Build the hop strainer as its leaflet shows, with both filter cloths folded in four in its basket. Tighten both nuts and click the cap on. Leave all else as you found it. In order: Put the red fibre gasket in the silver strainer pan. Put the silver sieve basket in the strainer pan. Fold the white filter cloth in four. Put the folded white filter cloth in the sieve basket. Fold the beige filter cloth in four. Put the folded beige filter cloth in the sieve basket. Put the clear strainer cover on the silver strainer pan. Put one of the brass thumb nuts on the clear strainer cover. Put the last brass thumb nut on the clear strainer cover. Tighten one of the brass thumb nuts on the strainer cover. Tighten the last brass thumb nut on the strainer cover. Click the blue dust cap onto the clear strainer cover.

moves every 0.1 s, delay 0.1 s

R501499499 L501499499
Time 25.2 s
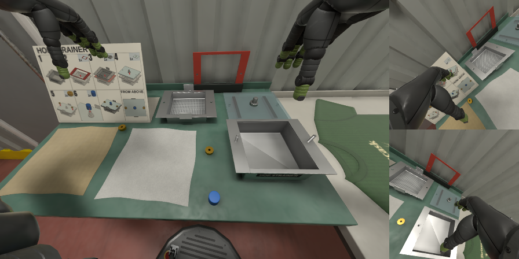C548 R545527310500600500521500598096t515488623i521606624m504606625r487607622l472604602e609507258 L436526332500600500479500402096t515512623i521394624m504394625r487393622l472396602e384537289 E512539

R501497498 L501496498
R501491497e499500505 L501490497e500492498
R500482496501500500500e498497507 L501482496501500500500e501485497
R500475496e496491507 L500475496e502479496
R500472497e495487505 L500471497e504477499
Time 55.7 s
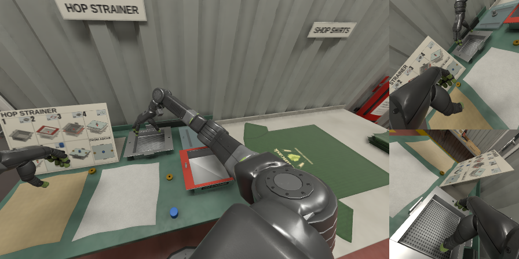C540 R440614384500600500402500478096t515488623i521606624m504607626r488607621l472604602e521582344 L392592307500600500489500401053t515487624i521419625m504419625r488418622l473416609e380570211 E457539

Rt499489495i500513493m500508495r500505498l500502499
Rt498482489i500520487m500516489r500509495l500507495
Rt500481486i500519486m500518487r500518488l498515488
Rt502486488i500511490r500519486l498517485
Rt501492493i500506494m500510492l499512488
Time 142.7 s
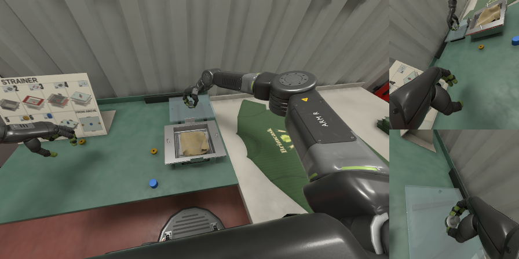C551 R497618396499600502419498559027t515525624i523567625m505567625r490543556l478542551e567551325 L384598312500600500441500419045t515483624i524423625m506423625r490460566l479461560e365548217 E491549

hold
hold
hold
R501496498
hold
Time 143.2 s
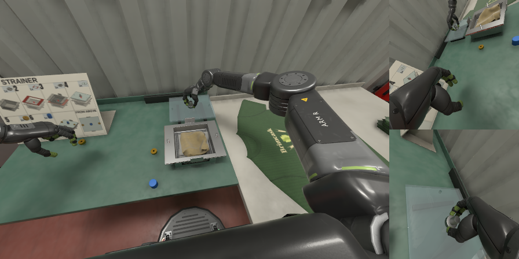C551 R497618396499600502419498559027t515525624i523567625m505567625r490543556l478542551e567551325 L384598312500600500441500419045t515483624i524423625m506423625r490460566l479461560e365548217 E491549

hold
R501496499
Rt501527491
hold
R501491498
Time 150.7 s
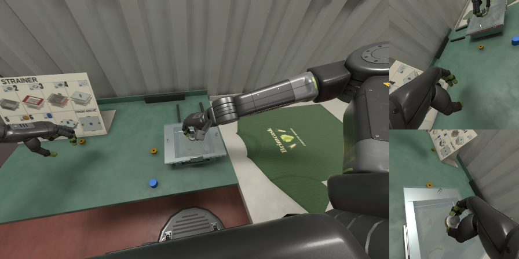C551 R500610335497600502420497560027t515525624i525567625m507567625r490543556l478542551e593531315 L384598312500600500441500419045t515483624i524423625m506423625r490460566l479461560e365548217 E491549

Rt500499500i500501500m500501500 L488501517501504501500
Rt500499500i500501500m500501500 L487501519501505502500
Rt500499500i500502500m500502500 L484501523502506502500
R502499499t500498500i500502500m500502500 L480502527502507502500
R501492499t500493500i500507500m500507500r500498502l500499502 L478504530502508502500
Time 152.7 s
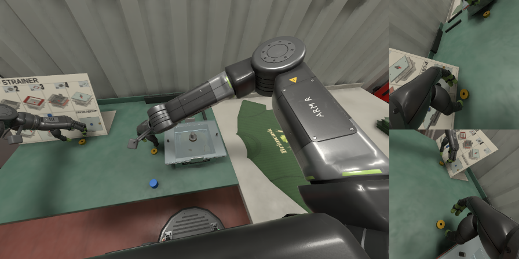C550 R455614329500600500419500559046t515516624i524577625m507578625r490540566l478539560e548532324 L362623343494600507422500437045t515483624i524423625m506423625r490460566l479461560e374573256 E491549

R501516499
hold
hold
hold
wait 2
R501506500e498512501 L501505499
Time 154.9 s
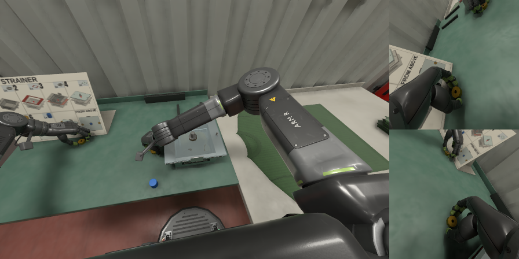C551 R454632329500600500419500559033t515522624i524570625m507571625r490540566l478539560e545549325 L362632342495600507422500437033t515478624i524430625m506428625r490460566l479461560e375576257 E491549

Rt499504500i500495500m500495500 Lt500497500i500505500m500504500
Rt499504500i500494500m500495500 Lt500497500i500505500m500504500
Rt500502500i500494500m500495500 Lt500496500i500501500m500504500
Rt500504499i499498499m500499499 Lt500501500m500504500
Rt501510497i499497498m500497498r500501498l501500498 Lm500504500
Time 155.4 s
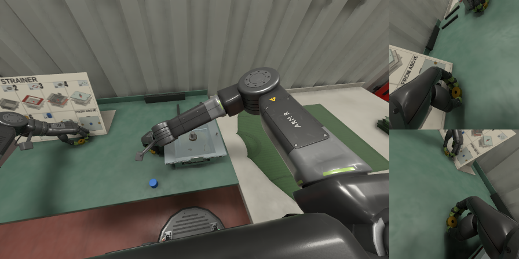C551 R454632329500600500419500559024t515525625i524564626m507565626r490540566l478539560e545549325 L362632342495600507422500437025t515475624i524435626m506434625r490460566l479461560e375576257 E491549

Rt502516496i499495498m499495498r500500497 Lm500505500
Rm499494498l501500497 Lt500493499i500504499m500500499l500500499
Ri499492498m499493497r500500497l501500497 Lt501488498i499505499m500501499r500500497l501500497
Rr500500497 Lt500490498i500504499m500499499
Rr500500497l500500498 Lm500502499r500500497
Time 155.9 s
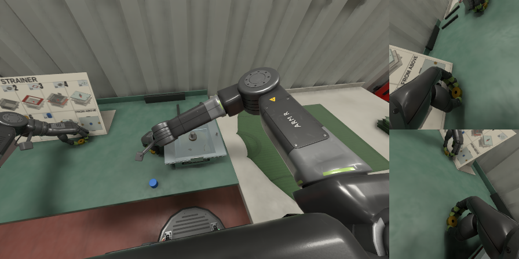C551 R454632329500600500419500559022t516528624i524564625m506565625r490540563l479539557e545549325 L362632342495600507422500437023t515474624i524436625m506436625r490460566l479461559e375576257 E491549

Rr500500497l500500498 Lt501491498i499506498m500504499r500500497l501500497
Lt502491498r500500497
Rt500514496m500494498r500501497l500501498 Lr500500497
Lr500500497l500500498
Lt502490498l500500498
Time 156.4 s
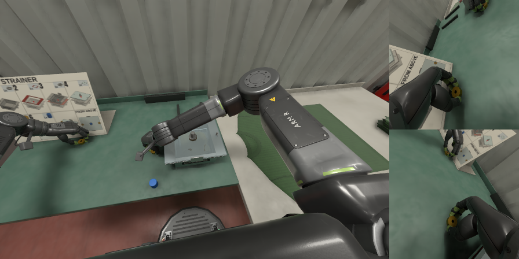C551 R454632329500600500419500559021t516527624i524564625m506564625r491540559l479540554e545549325 L362632342495600507422500437022t515473624i524435625m506437625r490460561l480461555e375576257 E491549

R501493499r499501499l500501498 L501492499i499507499r500499497
R501482499 L501482499i499507498l500499498e497490499
R502470499 L502470499t502489497m500504498
R503464499r500501499l500501499 L505464498r499499499
R506458500500498500500 L513460497500498500500t502487497i499508498l500499499
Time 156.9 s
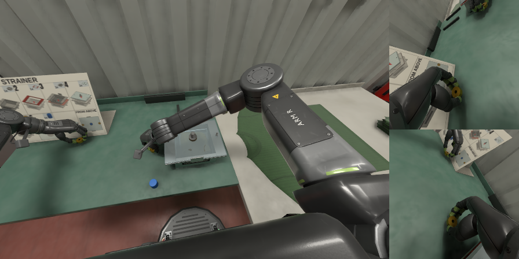C551 R454627329500600500419500559021t515528624i524564625m506565625r490541557l478541551e546545325 L362627342495600507422500437022t515473624i524435625m506437625r491459557l479460552e374574256 E491549

R510450501500495500500e514461496 L524456497500495500500t502486497r499499499
R516441502500492500500 L537453496500491500500m500504499r500499499
R520433502500490500500 L549452494500488500500m500505498l500499500
R526433502500487500500 L559461493500484500500i498509497r500499499
R532437503500481500500 L567474492500480500500
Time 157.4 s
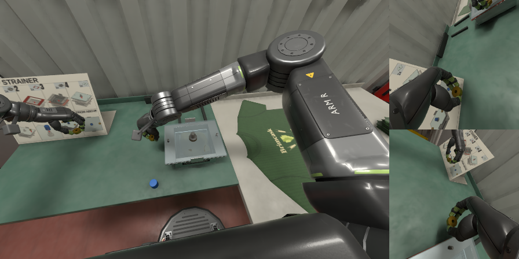C550 R460602330500600500414500551021t515528624i524564625m506565625r490542556l478542551e556528323 L374607341493600506429500429021t515472624i524435626m506437625r490458556l478459551e370568248 E491549

R538452504499474500500 L572487492500476499500
R543472506499468500500 L573495492500475499500
R546489506499464500500 L573498493500474499500
R547497507499462500500 L574499493500474499500e509511527
R548500506499460500500 L574498493500474499500e516515541
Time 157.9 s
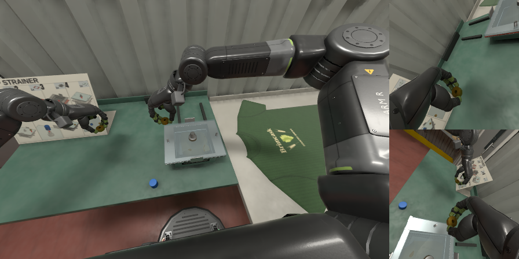C550 R475583332500600501401500516021t515528624i524564625m506565625r490542556l478542551e578528321 L404600338491600504457499410021t515473624i524435625m506437624r490457556l478458551e368567246 E491549

R549501506500460500500 L573498492500474499500
R549501506500459500500e513521499 L573498492500474499500
R549501506500460499500e507513499 L572498492500474500500
R548501505499461499500 L573498492500474500500e559513571
R548503505499462499500 L572498492500474500500e565496570
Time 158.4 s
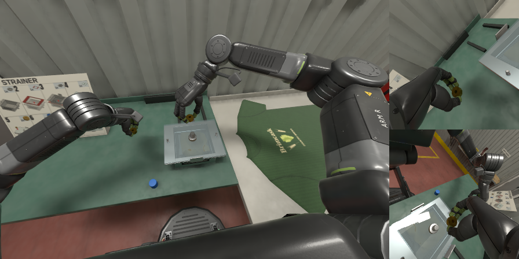C550 R500582335499600501416500446021t515528624i524564625m506565625r490542556l478542551e588540319 L442600334492600500503500400021t515473624i524435625m506437624r490457556l478458551e382575271 E491549

R547515505499465499500 L566500492499476500500e563481562
R544531504500470499500 L554500494499481501500e551466548
R538544503500477499500 L538506495500486500500e537465532
R529544502500484499500 L519512497500492500500e518474516
R518536501500490498500 L506514498e505488505
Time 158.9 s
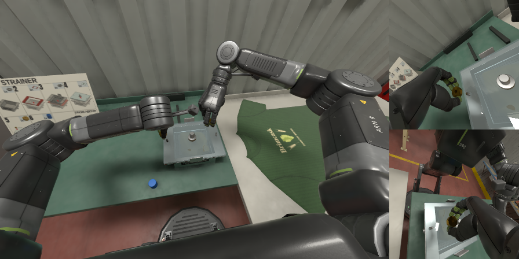C551 R521592337499600500456500410021t515528624i524564625m506565625r490542556l478542551e591547318 L471600330492600497538500408021t515473624i524435625m506437624r490457556l478458551e407566297 E491549

R508528500500495498500
R502519499 L498502499
hold
hold
R500499499
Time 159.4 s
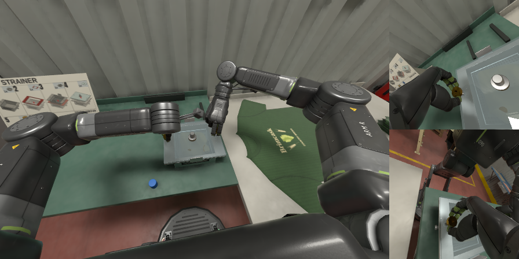C551 R526605338500600500464500407021t515528624i524564625m506565625r490542556l478542551e592553317 L473605330492600496541500409021t515473624i524435625m506437624r490457556l478458551e409563298 E491549

hold
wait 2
R498498498 L499499499
L498499499
R498498498
hold
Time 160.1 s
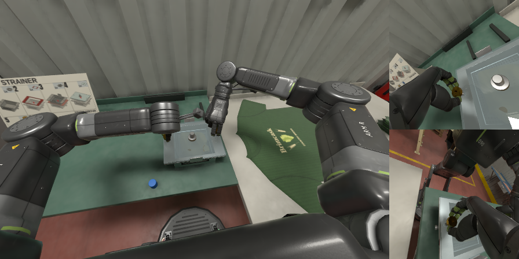C551 R526605338500600500464500407021t515528624i524564625m506565625r490542556l478542551e592553317 L473605330492600496541499409021t515473624i524435625m506437624r490457556l478458551e409563298 E491549

hold
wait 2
R500501500 L500500498t501486496m500504499e499498500
R501503500 L499502498e498494500
R501504500 L499504498e500491501
R500504499 L499504499e499492501
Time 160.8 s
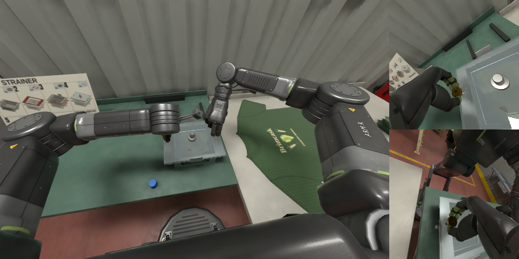C551 R526606338500600500464500407021t515528624i524564625m506565625r490542556l478542551e591553318 L472606330492600496540500409021t514472624i524435625m506436625r490457556l478458551e408563298 E491549

R500504499 L500504499e500493501
R500503499 L500503499e500493501
R500503499 L499504498e501492501
R499504499 L500504498e500493501
R499504499 L500504498e501492501
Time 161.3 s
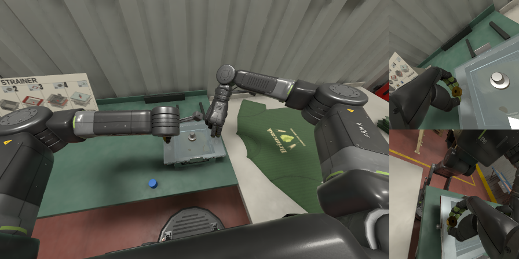C551 R526608338500600500464500407021t515528624i524564625m506565625r490542556l478542551e592554317 L472608330492600496541500409021t514472624i524435625m506436625r490457556l478458551e408559299 E491549

R500503498t502513497i498492498m501493498r500501500 L500503499e502494501
R500501498 L499502499e500496500
L500500498
R500500499
Lt503488497m500506498
hold
R500500499500504500500 L500500498500506500500t503484495i499511497m499507497
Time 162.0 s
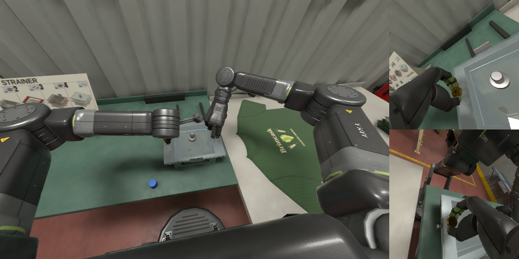C551 R526609339500600500464500407022t515527624i523563625m507564625r490543556l478542551e591555318 L472609330492600496541500409021t514472624i524435625m506436625r490457556l478458551e408556299 E491549

R500500499500510500500 L500500498500515500500t503483495i499512497m499508497
R500500499500519500500 L500500498500529500500
R500500499500527500500 L500500498500541500500e466492479
R500500499500533500500 L500500498500550500500
R500500499500536500500e527498483 L500500498500555500500
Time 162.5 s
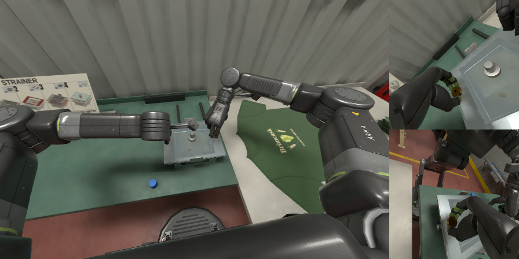C551 R526609338500600500445500417022t515527624i523563625m507564625r490543556l478542551e596556315 L472609330491600499508500400020t515472624i525435626m505437625r490457556l478458551e400554294 E491549

R500500499500536500500 L500500498500555500500
R500500499500534501500 L499500498499553499500t502484496m500506498e474487475
R500500499500532501500 L499501498499549499500e483482483
R500500499500529501500e520494484 L499500498500544499500
R500500499500527500500 L499500498500541499500t502486496i498511497m501505498
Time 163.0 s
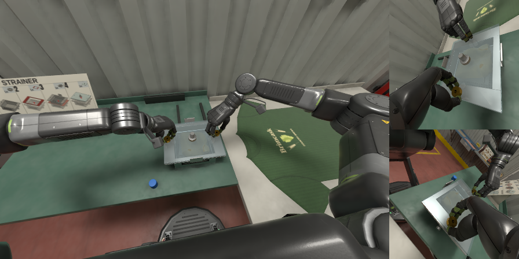C551 R526609339500600499409500460022t515527624i523563625m507564625r490543556l478542551e608555307 L472609331493600506428499430020t515472624i525435626m505437625r490457556l478458551e386548282 E491549

R500500499500526500500 L499500499500539499500i498510497
R500500499500526500500 L499500499500540500500t503487496e505519505
R500500499501527500500 L499500499500541500500t502488496i498509497m500504498e508531508
R500500499500525500500t502507499i499496499m499497499 L499501499500539500500t501494499i499505499m500502500
R500500499500522500500t500499500i500499500m500499500 L499500498500534499500t499500500i501500500m499500500
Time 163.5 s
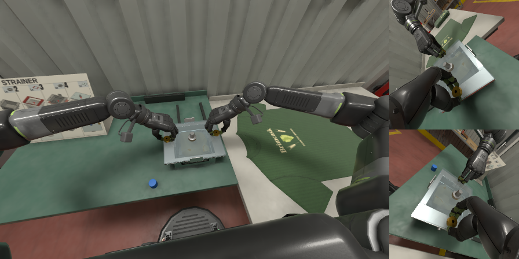C550 R526609339500600500400500503022t515527624i523563625m507564625r490543556l478542551e615551301 L472609331498600509400499491021t516472624i524435626m506437625r490457556l478458551e386552283 E491549

R500500499500516500500i500501500m500501500 L499500498500525500500t499501500i500499500m500499500
R500500499500510500500t500498500i500502500m501502500 L499500499499515500500t500501500i500498500m500498500
R501500499500500500500t500498500i500503500m500502500 L500500499499500501500t500502500i500498500m501497500
R500499499501486500500t500497500i500503500m500503500 L500499499499486500500t500502500i500497500m500497500
R500499499501473500500i500506500m500505500r500498503l500499503 L500499499500472500500t500504500i500496500m500494500r500501504l500501503
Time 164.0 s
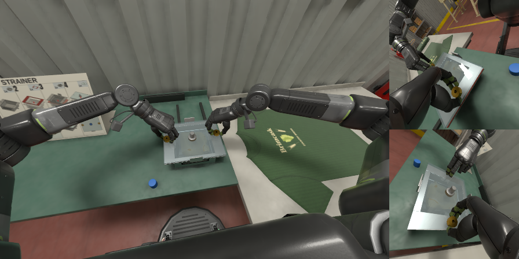C551 R526609339500600499403500525027t514524625i524566626m507567626r490543556l478542551e617550298 L472609331502600508403500526026t515475624i525433626m506434625r490457556l478458551e390557287 E491549

R499499499500463500500t501499500i500506500m499504500r500497504 L499499499499462500500i499497500m500496500e486486487
R499498500500458500500i500503500r500499505l501498506 L500499499499457500500t500501500r500502507l501502506
R499498499500456500500r500499503l500499503 L500498499499457499500l500501503
R499499499500457500500e472503523 L501498499499458499500r500500504l500500503e494500494
R500499499500456500500r500500502l500500502 L500498499499457499500r500500502l500500502e498522496
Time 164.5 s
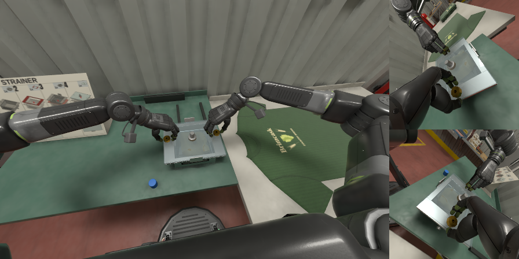C551 R526609339500600500406500467034t515523624i524571626m506571626r490541561l478540556e610554306 L472610331497600506406499467033t515478624i524429626m506429625r490459562l478460556e385551281 E491549

R500499500501452500500r500500502 L501499499498452499500r500500502e506543501
R499499499501448500500 L499499500499447498500e514543507
R499499499500445500500r500500502l500500502 L499499500499444498500r500500502l501500501
R500499499500443499500t500504500i500495500m500495500r500500503l501499502 L500499500500442498500t500496500i500505500m500503500l501501502
R500500499501444499500t500505500i500494500m500494500e458494518 L501499499500443499500t500495500i500506500m500505500
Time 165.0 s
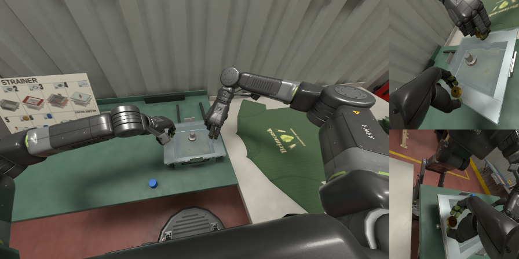C551 R526609339499600500460499408034t515523624i524571626m506572626r490540564l478540558e593555317 L472609330497600501459499409033t515477624i524429626m506429625r490459565l478460558e388565283 E491549

R500500499501449499500t500505500i500494500e465481513 L501499499500448499500t500495500i500506500
R500499499501458500500t500502499i500498499m500499499e471473510 L500498499500458500500t500496500i500504500m500505500e534504523
R501499499500469499500t501511497i499495498m500496498r500500499l500500499e479475506 L500498498500469500500t501491498i499505499m500503499r500500499l500500499e525495518
R500499499500484499500t502521493i499490496m500491496r500500497l500500497 L499499498500484501500t502478493i498511496m500509496r500500497l500500498
R500498499t503531488i498484495m500486494 Lt504470488i498515494m499514493l501500497
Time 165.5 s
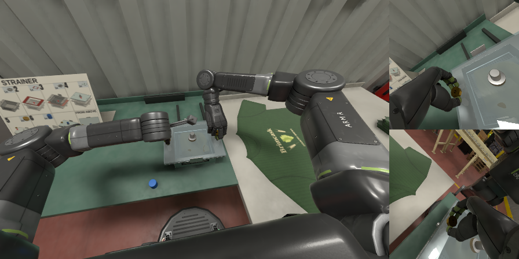C551 R526610339499600499536500407024t516527624i524566625m506566625r490540566l479539559e577547323 L473609330500600500536500407023t514473625i524435626m506434626r490459566l479461560e404570294 E491549

Rt503534486i498482494m499486494r500500497l501500497 L499499499500499501500t503475491i498513495m499512495r500500497
R501498499501500500500t503534486i497481494m499485494r500500497l501501497 Lt503475491i498514496m499513495r500500497l501499497
Rt503533486i497482494m499486494 Lt502476492i498513496r500500497
Rt504530488i498484494m500488495r500500497l500500498 Lt502479493i498512497m500511496r500500497l500500498
R500498499500507500500t503526491i499487496m500491496r500500497l500500498 L499499499500507500500t502481494i498511497m500510496r500500497l500500498
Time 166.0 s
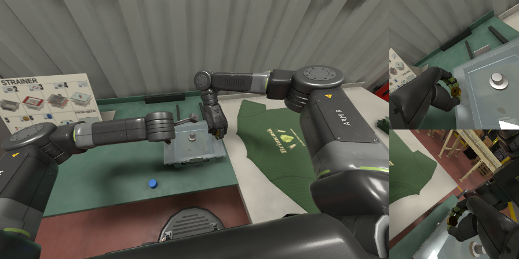C551 R526610339500600500541500409020t515528624i523564625m506563624r490540561l479540555e576546323 L473610330500600500541500409020t515471624i524437625m506435625r490459562l479460556e405569295 E491549

R500498499500517500500t503522493i499489497m500492497l500500498 L499499499500517500500t501483495i498509497m500509497l500500498
R500499499500531500500t503520494i498491497m500493497r500501497l500501498e516502495 L499499498500531500500t501485496i498508497m500508497r500499497l500499498e472490484
R500499499500542500500t503517495m500494497 L499499498500542500500t500487497m500506498l500499498
R500499499500550500500t503515496i499492498m500495498l500501499e532502489 L499499498499550500500i499507498
R500499499500554500500r499501499l500501499 L499499498499554500500r499499498l500499499
